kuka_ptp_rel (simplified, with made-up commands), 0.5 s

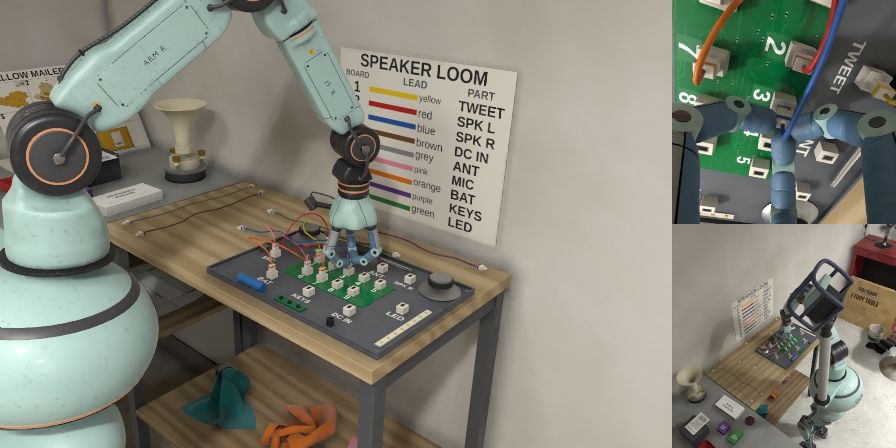R joints 20 41 104 7 29 -13, 465 -165 32, 3 2 -100, 98 -21 2, 5, tips 0 -14 133, 6 9 132, -6 3 129. Torso joints 306. Base. Camera -412 -900 603, 69 61 -39, 67 -74 2

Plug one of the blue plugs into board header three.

PTP_REL {A1 -0.10, A2 0.57, A3 -0.14, A4 0.06, A5 -0.43, A6 0.02}
GRIP(0.0)
SET_index({index_x 0.0, index_y -1.0, index_z 0.7})
SET_middle({middle_x -0.5, middle_y 0.0, middle_z 1.4})
